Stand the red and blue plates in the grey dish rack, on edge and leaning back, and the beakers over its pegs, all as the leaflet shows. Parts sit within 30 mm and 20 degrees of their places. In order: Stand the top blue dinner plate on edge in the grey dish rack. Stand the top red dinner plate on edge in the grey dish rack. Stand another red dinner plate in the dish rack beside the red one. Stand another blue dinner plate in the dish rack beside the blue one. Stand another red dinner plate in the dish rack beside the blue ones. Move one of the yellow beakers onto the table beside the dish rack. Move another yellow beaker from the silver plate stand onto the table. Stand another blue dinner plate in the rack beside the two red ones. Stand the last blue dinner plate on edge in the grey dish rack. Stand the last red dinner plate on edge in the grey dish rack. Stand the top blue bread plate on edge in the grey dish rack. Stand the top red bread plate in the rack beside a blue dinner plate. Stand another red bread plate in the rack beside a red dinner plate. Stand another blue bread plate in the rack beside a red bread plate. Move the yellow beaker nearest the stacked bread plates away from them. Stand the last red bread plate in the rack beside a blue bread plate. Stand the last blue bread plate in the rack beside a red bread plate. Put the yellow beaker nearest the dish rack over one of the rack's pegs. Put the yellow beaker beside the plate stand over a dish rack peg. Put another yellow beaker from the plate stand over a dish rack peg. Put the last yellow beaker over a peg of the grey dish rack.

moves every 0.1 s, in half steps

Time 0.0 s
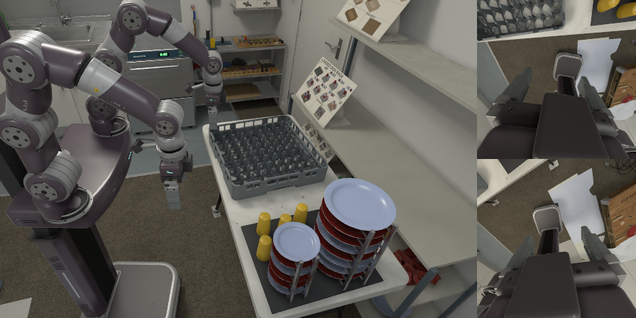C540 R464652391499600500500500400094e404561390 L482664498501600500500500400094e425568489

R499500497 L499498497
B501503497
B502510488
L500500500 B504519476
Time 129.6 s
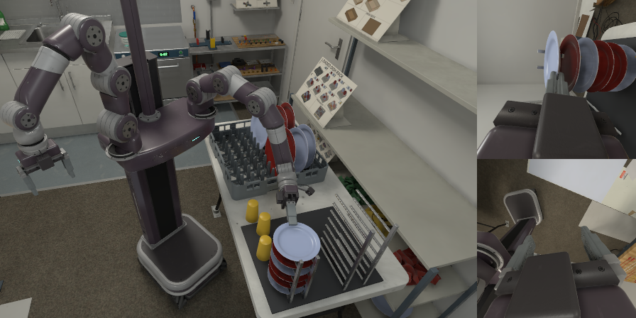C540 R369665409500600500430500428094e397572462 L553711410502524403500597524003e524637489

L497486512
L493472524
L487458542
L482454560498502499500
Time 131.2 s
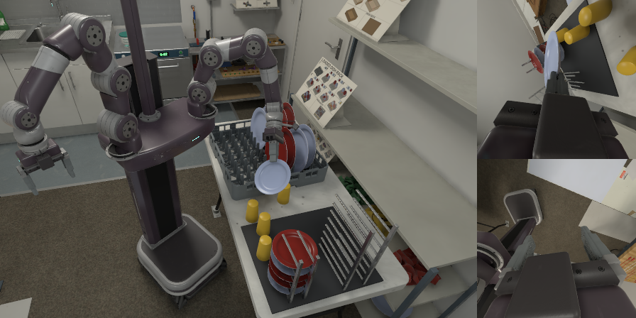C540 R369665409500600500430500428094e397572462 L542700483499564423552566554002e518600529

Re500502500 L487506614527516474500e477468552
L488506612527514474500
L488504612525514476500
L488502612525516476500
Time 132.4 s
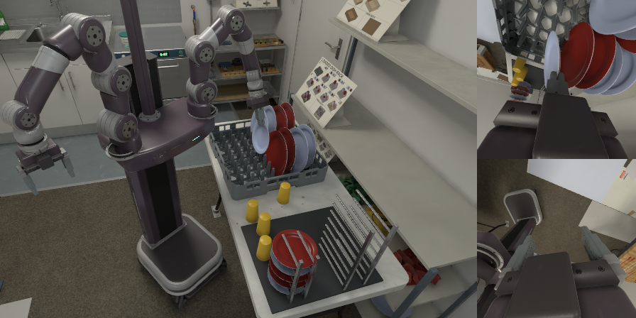C540 R369665410500600500430500428094e397572462 L534701549520592465586500550002e495587553

L486512594532516488500
L485522584531516489500
L486532560528516494500
L488534540524514497500
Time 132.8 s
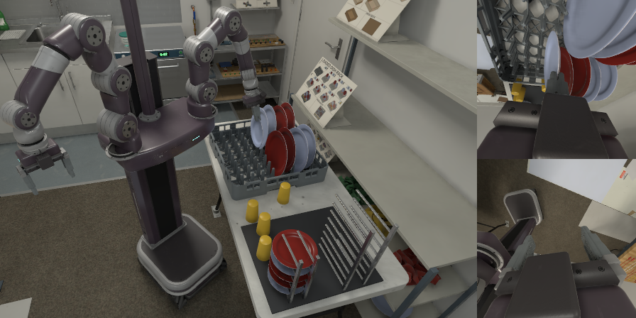C540 R369665410500600500430500428094e397572462 L530707567524596483592483537002e492589557

L492522519
L496508507
hold
hold
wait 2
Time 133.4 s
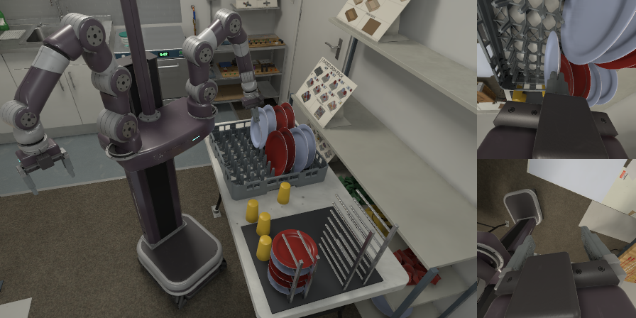C540 R369665410500600500430500428094e397572462 L529709569524596487592481534002e492591557

L501498498
L504498498
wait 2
L501500498
hold
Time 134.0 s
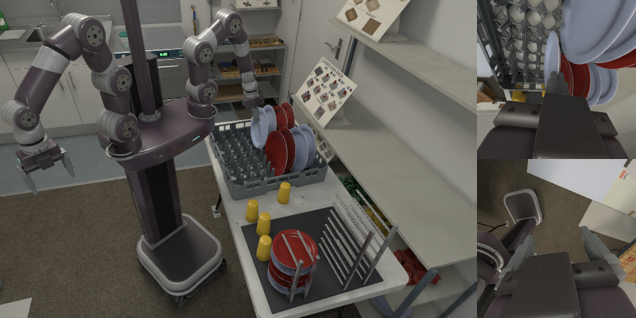C540 R369665410500600500430500428094e397572462 L530709568524596486592481534002e493591557

L500504500
L499526502
L501554503
Re500498500 L501572503500498500500e513566513
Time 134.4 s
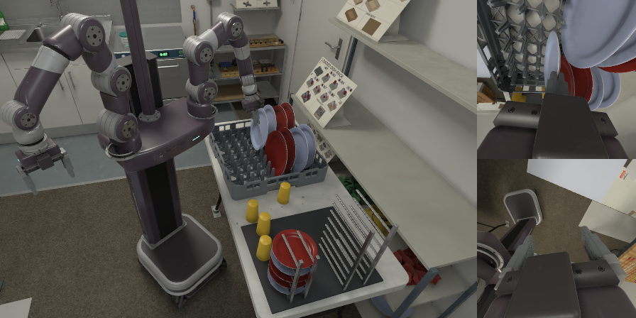C540 R368665410500600500430500428094e397572462 L530715569524596486592482534002e495596559

Re500496500 L503572502499498502500e513570509
Re498496499 L506564502498500506500e521560512
L508550503498500511500e534546518
L508538503498500511500e534532518
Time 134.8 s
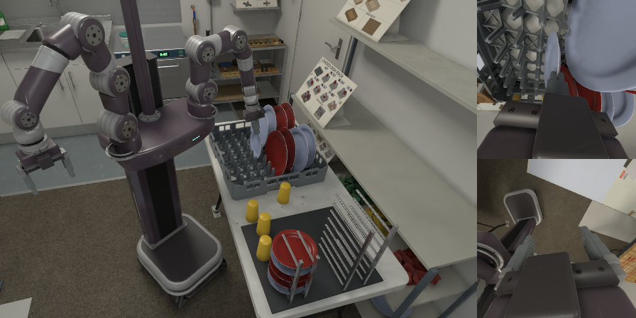C540 R369665410500600500430500428094e397571461 L531728569521597485592485535002e500608562

L508526503497500508520
L504514501
hold
hold
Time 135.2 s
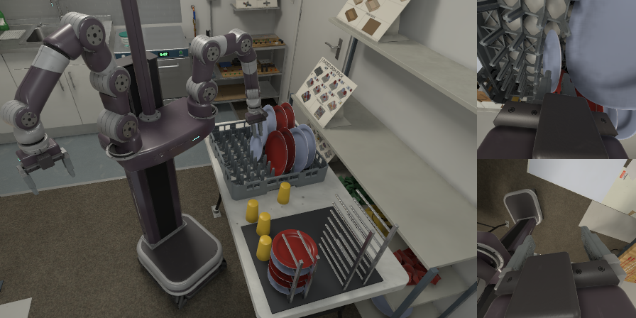C540 R369665410500600500430500428094e397571461 L533733570516597483593491535022e504611565

hold
hold
hold
L497472505
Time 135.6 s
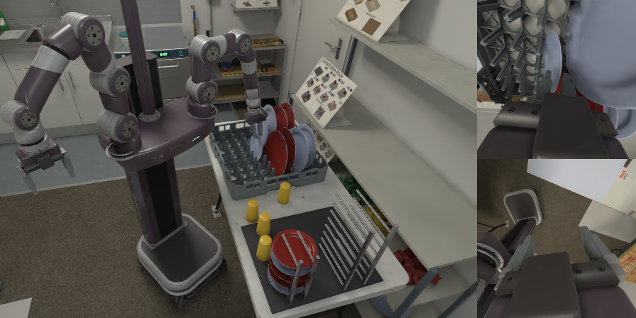C540 R369665410500600500430500428094e397571461 L532733570516597483593490535022e504611565

L492444504499498502500
L493428488491492503500
L498432463479484506500
L508448433473480508500
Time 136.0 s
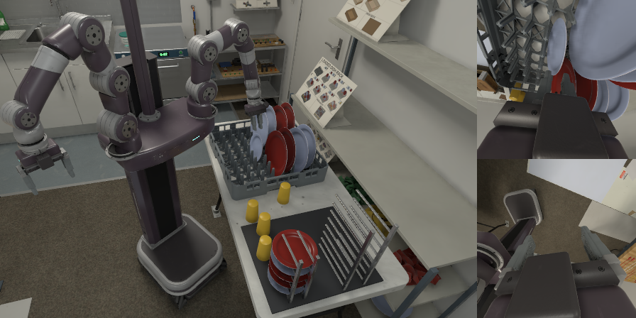C540 R368665410500600500430500428094e397571461 L531718566516596476590496543022e500601563

L514470413471480512504
L519490400470480516500
L520498393469482518506
L521502389470482521500
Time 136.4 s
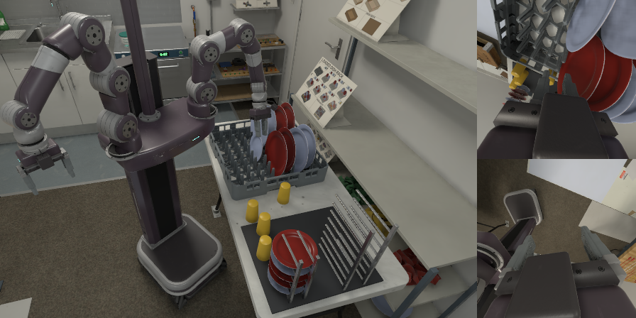C540 R369665410500600500430500428094e397571461 L535717545509591459583516554028e506599558

L520504386470482521500
L520504383471484522500
L521502385472484520504
L521502385474484521500
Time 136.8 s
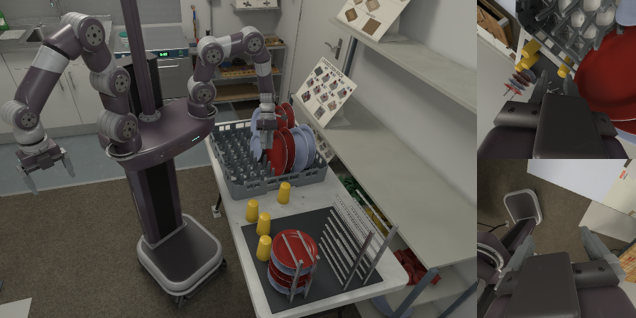C540 R369665410500600500430500428094e397571461 L540718521501582443571539558032e515604550

L520502386474484521500
L518500387474484521500
L518498387474482521503
L519498388474482521500
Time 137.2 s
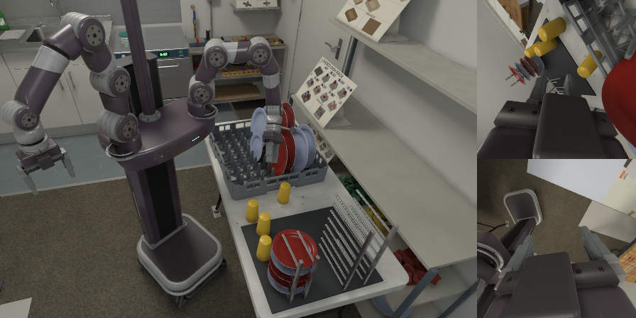C540 R369665409500600500430500428094e397571461 L544718497496571430557559557035e523611539

L519498385474482521500
L518496387476484522500
L518496387476484522500
L518496387476484522500
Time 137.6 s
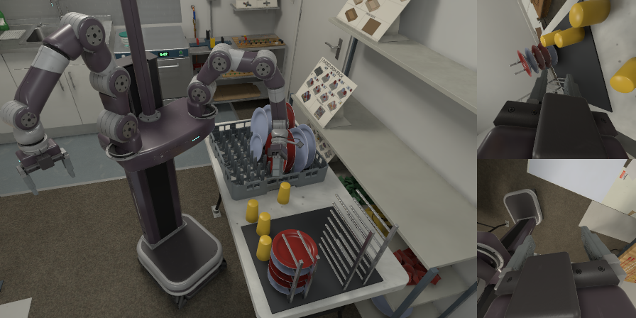C540 R369665409500600500430500428094e397571461 L548718474493558419539576551035e528618527

L516494386476482522500
L515494387476482522500
L515496387475482519500
L512496388475482519500
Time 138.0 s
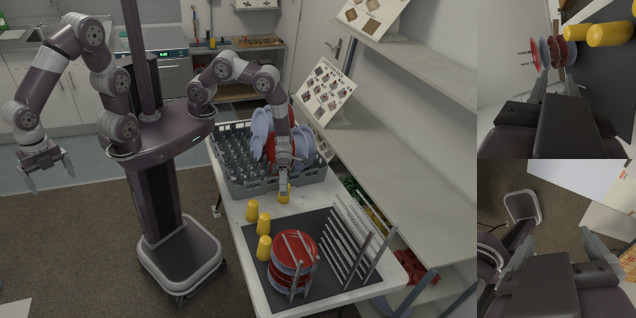C540 R369665409500600500430500428094e397571461 L551718450496543410521589541035e529627514

L510498387477484521500
L508500390477484521500
L508502397479484517500
L504504414483486515500
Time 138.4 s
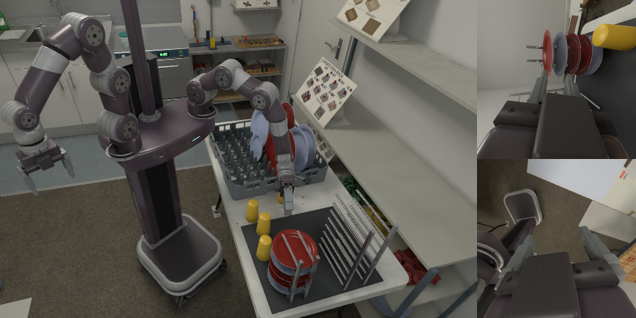C540 R369665409500600500430500428094e397571461 L553718428500529404504596529035e528638501

L501504433488490511500
L500502464
L498500489496496502500
hold
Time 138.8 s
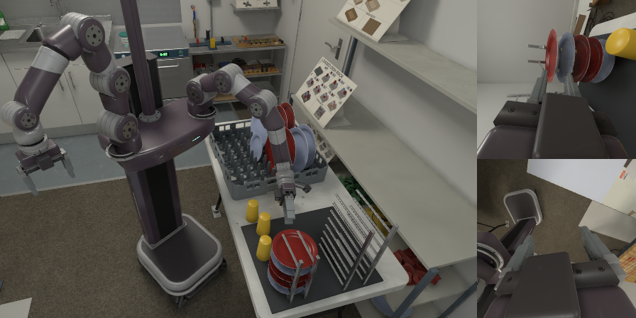C540 R369665409500600500430500428094e397571461 L553719421502524403499597524035e526643496

hold
hold
L500498500
hold
hold
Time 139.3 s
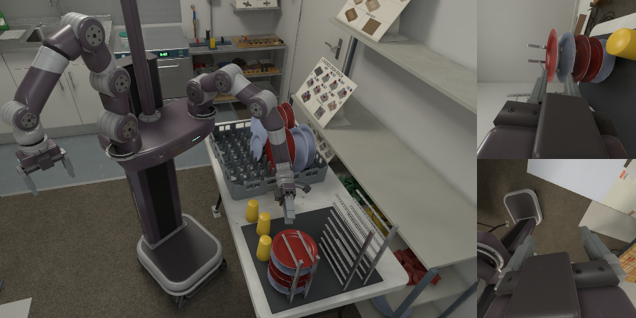C540 R369665409500600500430500428094e397571461 L553719421502524403499597524035e526643495

hold
hold
L498498503
L497496505
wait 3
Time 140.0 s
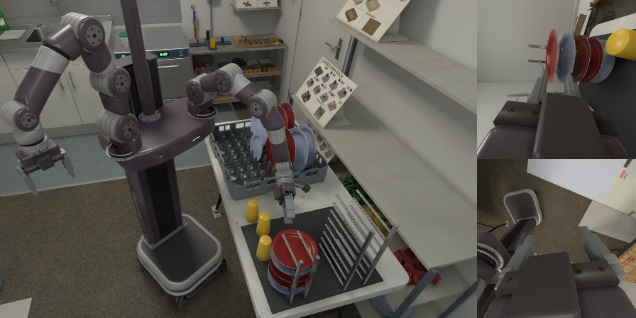C540 R369665409500600500430500428094e397571461 L553719421502524403499597524035e526643496

L498502482501502498489
L497506462
L497508455
L499506461
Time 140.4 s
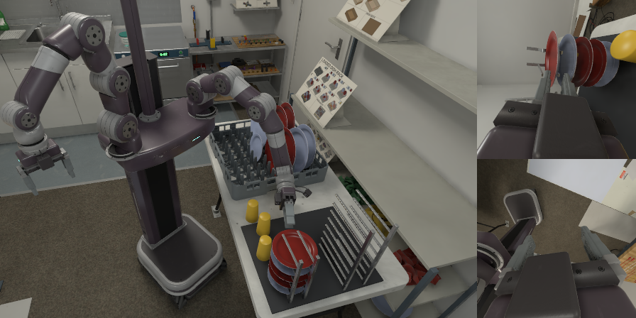C540 R369665409500600500430500428094e397571461 L552720415501525403500597525024e525645492

L500506471
L500504478
hold
L499498497
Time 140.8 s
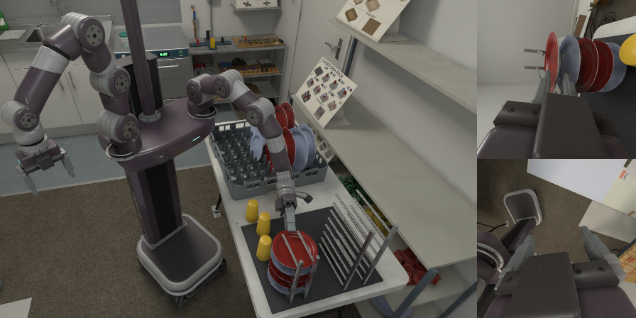C540 R369665409500600500430500428094e397571461 L552721410501525403500597525024e524648490

hold
L499498502500500500476
hold
hold
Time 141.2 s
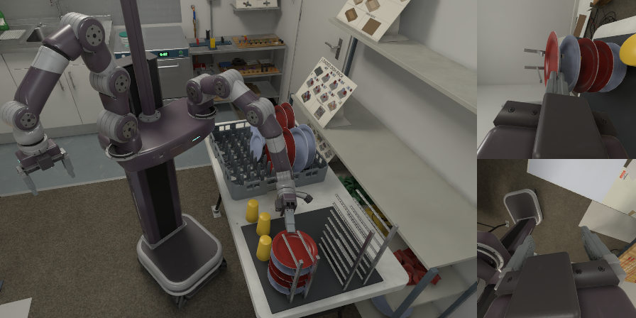C540 R369665409500600500430500428094e397571461 L552721410502525403500597525003e524648490

hold
hold
hold
L496488517
L491480535497500501500
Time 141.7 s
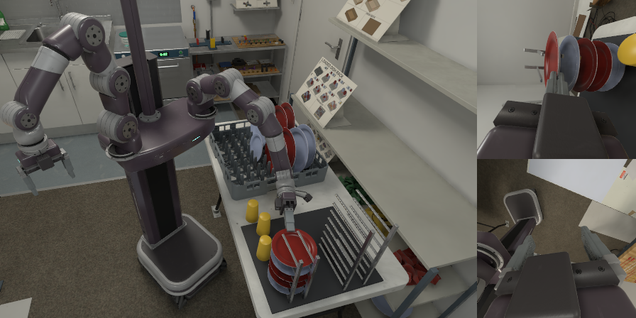C540 R369665409500600500430500428094e397571461 L552720412502525403500597525003e524647490

L482482560
L475490582
L470496600
L470498607
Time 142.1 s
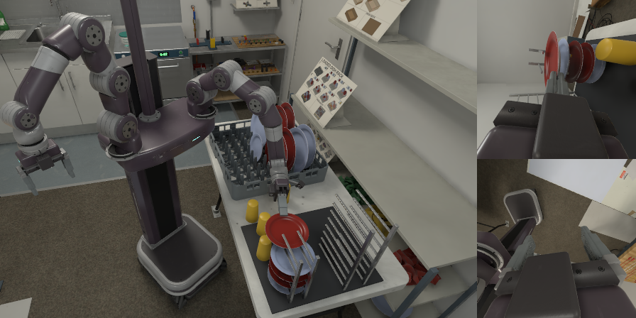C540 R369665409500600500430500428094e397571461 L547719429502524403500597524003e525640497

L470496610498502499500
L475494610499506497500
L487490614503510495500
L504484613506514492500
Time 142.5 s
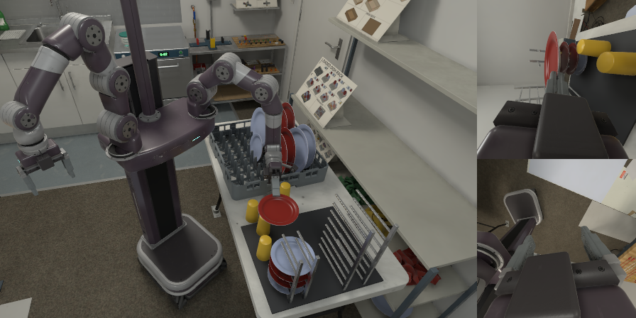C540 R369665409500600500430500428094e397571461 L543718452499526404503596526003e529636512

L518478610506514487500
L526472609506512484500
L531470605507512483500
L533470606508512484500
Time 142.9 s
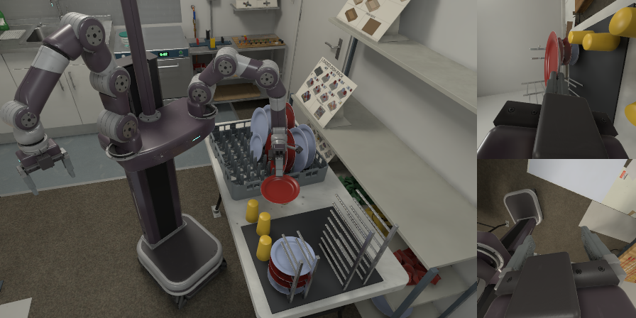C540 R369665409500600500430500428094e397571461 L549712475494532405516594530003e532629530

L533468606509512482500
L530468606510510481500
L525468608512510479500
L521470610513510480500
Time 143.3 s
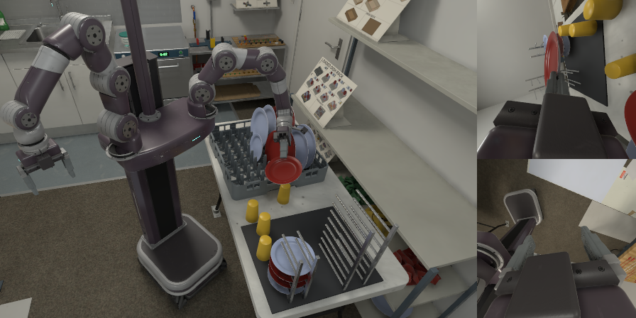C540 R369665409500600500430500428094e397571461 L554707494492539408530589535003e530622544

L515472611514510478500
L510476612514510478500
L504478613515508477500
L497478616518508476500
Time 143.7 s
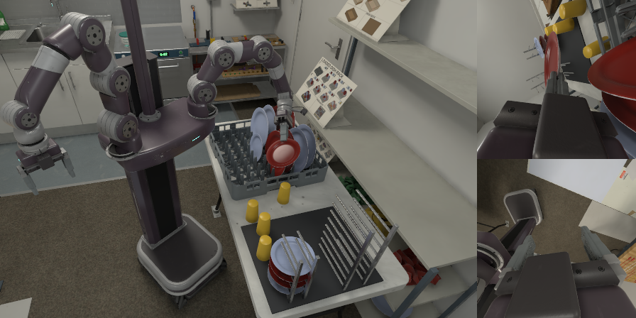C540 R369665410500600500430500428094e397571461 L556702521495551414547577543003e525615556

L490480613519508474500
L484480612519506474500
L478480613522506474500
L471480613522506474500
